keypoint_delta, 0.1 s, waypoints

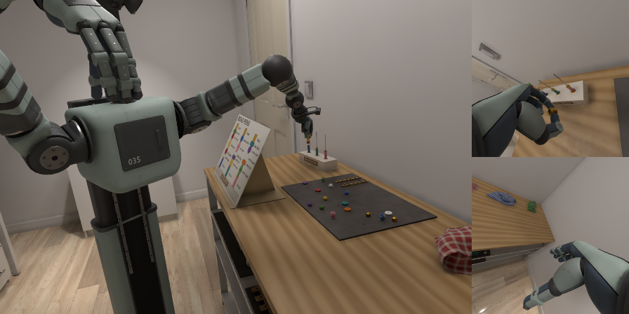R -148 16 373, 0 100 0, 70 0 -71, 81, tips 13 -10 103, 18 89 104, 3 90 105, -11 90 102. L 276 318 1258, 7 100 -4, -45 0 -89, 3, tips 15 -27 90, 16 -48 92, 5 -37 54, -8 -36 48. Base. Camera 482, -3 28 96, 100 9 0

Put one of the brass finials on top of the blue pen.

R499500499501500501501500501 L512486580500500504499500494t501496499i500503498m500500500r500501501 B500500500
